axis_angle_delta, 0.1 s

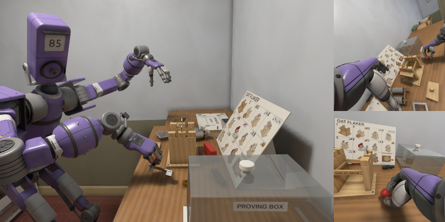R 600 -22 68, 10 44 -89, 99 -15 3, 15, tips 15 32 124, 23 64 125, 5 60 125, -10 42 56. L 489 340 318, 19 -8 -98, -89 42 -21, 96, tips 15 12 123, 21 -106 124, 4 -106 125, -13 -107 122. Base. Camera 902 -658 437, -34 91 -25, 94 34 -6

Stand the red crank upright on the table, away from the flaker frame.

right position: -0.4 -2.0 0.4; rotation: 0.97 -0.15 0.17 16.9; gripper: 0.0; thumb: 0.4 3.4 -1.6; index: -0.3 -1.8 -0.7; middle: 0.0 -1.5 -0.8; ring: 0.0 -0.1 0.0
left position: 0.0 0.0 0.0; rotation: 0.90 0.31 0.30 0.1
